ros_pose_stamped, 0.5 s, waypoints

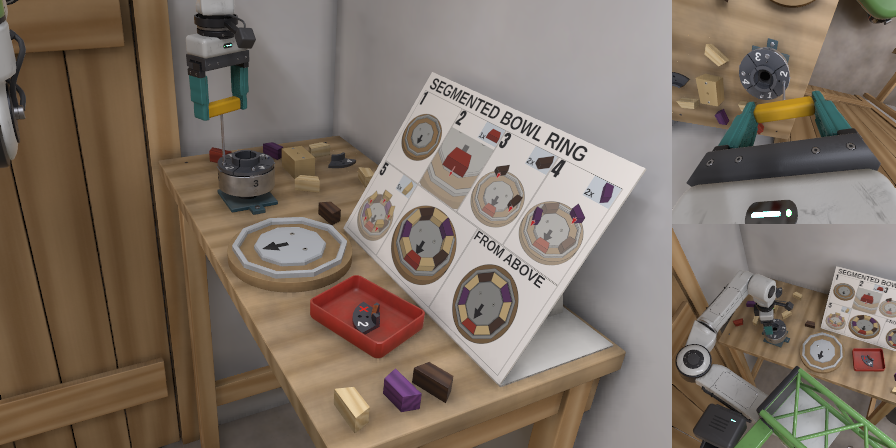R 714 -253 185, 0 0 -100, -69 72 0, 75. Base. Camera -337 -327 527, 87 -11 -48, -11 -99 4
pose: {position: {x: 0.7136, y: -0.2529, z: 0.1850}, orientation: {x: 0.374, y: -0.928, z: 0.001, w: 0.002}}
gripper: {position: 0.0747}
base: {forward: 0.0000, left: 0.0000, turn_left: 0.000}

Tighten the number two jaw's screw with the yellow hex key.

pose: {position: {x: 0.7143, y: -0.2523, z: 0.1846}, orientation: {x: -0.123, y: -0.992, z: 0.002, w: 0.000}}
gripper: {position: 0.0648}
